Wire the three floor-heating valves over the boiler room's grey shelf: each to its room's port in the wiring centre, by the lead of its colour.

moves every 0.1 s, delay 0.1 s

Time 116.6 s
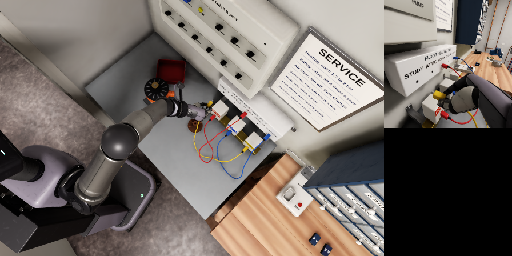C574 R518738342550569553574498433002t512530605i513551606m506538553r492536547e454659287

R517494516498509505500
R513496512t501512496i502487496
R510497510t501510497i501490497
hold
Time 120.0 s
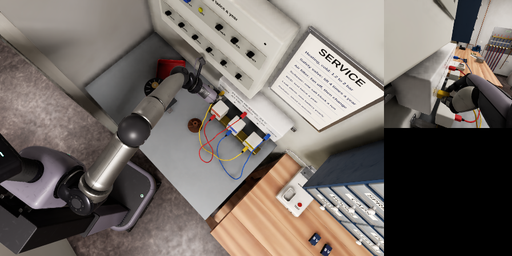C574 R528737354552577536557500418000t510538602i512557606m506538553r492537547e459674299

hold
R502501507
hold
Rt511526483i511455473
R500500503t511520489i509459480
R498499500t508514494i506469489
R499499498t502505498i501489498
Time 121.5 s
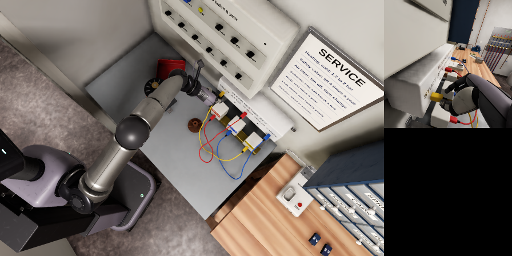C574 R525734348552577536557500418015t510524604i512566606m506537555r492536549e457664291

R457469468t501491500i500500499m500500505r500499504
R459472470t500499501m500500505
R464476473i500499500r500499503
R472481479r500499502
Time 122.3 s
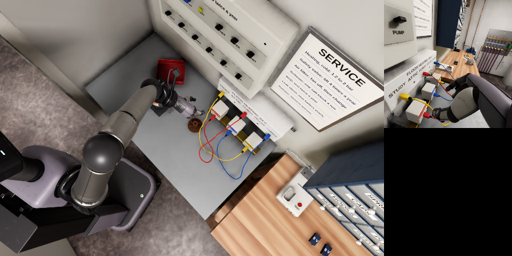C574 R506720333552577536557500418029t512511605i512568605m506537562r492534555e446649277

R498499500
hold
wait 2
R506504506501499498500t500504500i500496500
R515510511503497495500i500495500
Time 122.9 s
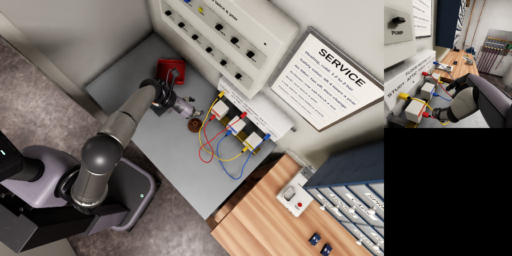C574 R506720334552577536557500418028t512511605i512567605m506537562r492534555e447649277

R525517518507495491500t500504500i500495500
R532522522510493487500t500504500i500495500
R533525523511492486500t500502500i500499500
R531525523511491487500t501505499i501495499r500500499
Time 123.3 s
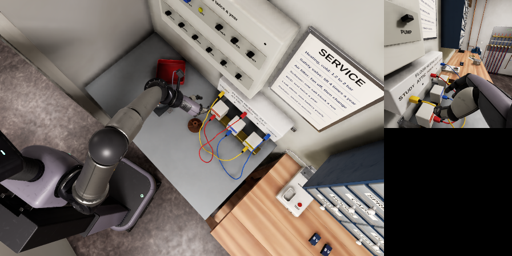C574 R515726340558567546562500422020t512516605i513561605m506537562r492534555e449654284

R526522520510492489500t500503500i500499500r499500500
R521519517509494491500t500505499i500494499r500500499
R515514513506496493500t501511498i501489498m500500498r500500498
R510510510504497495500t500499500i500501500m499500500r500500501
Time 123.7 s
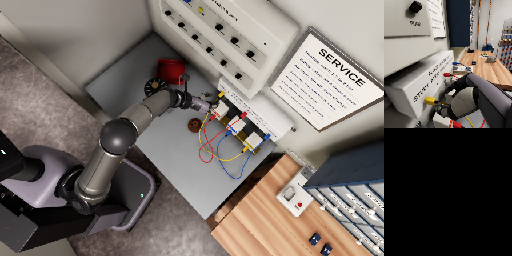C574 R523733346561555557568500426012t513522604i513555604m506537562r491534554e453660291

R505506506t500497501r500500501
hold
Rm500500501
Rt500499500
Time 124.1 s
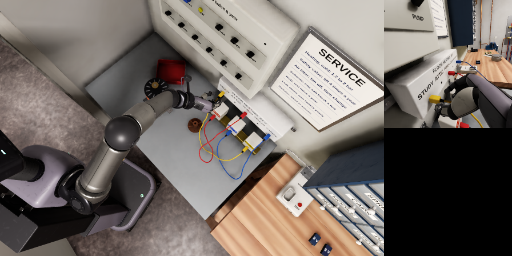C574 R525734348561553559569500428017t513519605i513560605m505537562r491534555e454662293

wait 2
R502502502t500504500i500496500
R505506505
R507508507t500504500
R507508507t500504499i500497500
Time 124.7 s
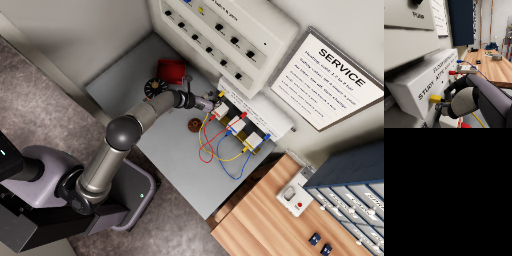C574 R527736349562553559569500428012t513522605i513557605m505537562r491534555e455664294

R505505505t500501500i500499500
R503503503t500504499i500497499
R501501502t500499500i500501500
Ri499500500
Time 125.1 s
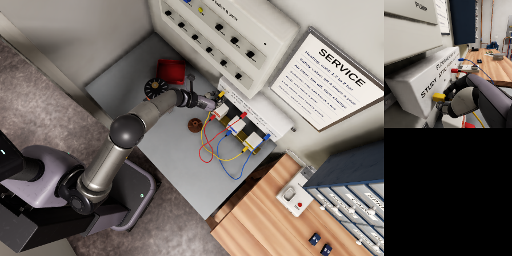C574 R528738350562553558569500428008t513525604i513555605m505537562r491534555e456666295

hold
Rt500503500i500498500
Ri500496500
Rt500504500
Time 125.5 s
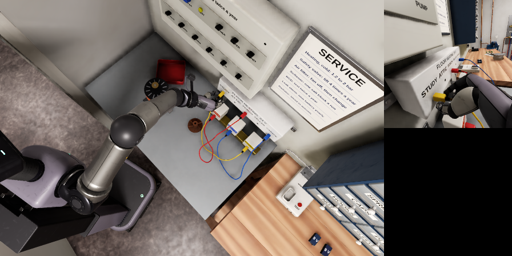C574 R528738351562553559569500428007t513526604i513554605m505537562r491534555e456667295

Rt500504500i500496500
Ri501496500
Rt499499500i500498500
Rt500504499i501496499
Rt500509497i501491497m500500498r500500498
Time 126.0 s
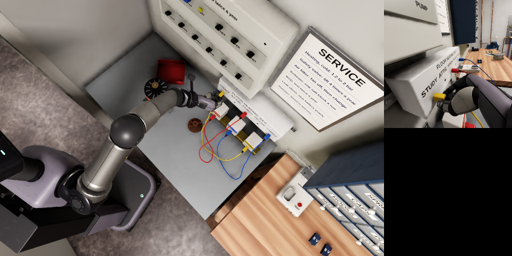C574 R528738351562553559569500428005t513527605i513552606m505537562r491534555e456667295

Rt501513496i502488496m500500497
Rr500500498
Rm500500497r500500498
Rr500500498
Rm500500497r500500498
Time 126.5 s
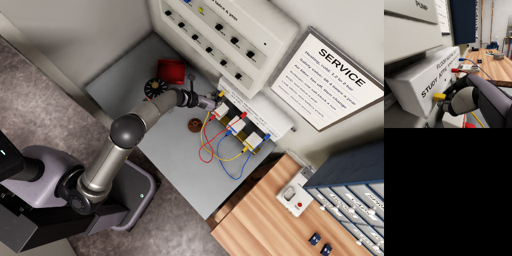C574 R528738351562553559569500428002t513528604i513550605m505537559r491534552e456667295

hold
Rm500500497r500500498
hold
R499499501500502500500t502521492i503480491m500500498r500501498
R498499503500505500500t505534482i507468481
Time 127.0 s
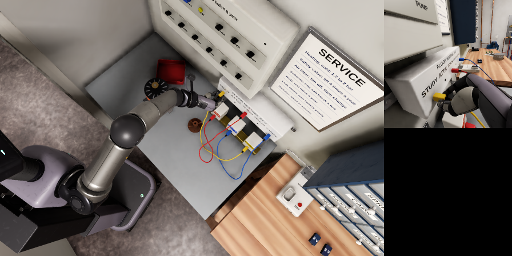C574 R528738351562553558569500427002t513529604i515550605m505537555r491534550e456667295

R498499506500508500500t506540475i507462473m500501499
R498499509500510500500t506540474m500501499r500501498
R498499510500511500500m500501499
R499500510500510500500i508462472m500500499
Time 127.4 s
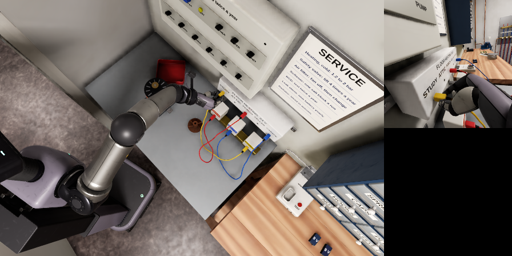C574 R528737352567553552561500421000t510531603i514550605m505538554r491536548e456669298

R500501510500508500500
R501501510500506500500
R502501509500504500500
hold
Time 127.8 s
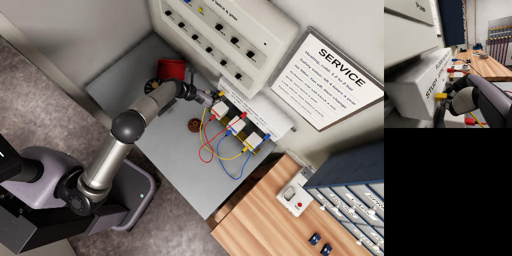C574 R528737353572553546554500416000t508534602i513553605m505538553r491536547e455672301

hold
hold
hold
R502502507500500500500
R503502508500501500500
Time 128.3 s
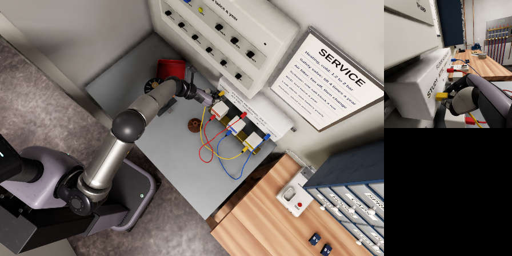C574 R528737353572553545553500415000t508535602i513554605m505538553r491536547e455673302

R503502509500502500500
R503502509500502500500t511533478i509457471
hold
hold
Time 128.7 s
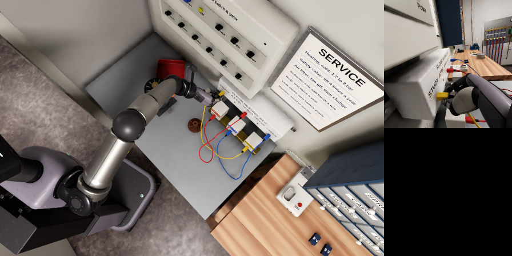C574 R528737353573553543550500414000t507537601i513555606m505538553r491536547e455674303

hold
hold
R504501504500496500500t510526484i508459477m500500499r500501499
R503500501500493500500t509521489i506464482
R503499497500490500500t508518492i505467486
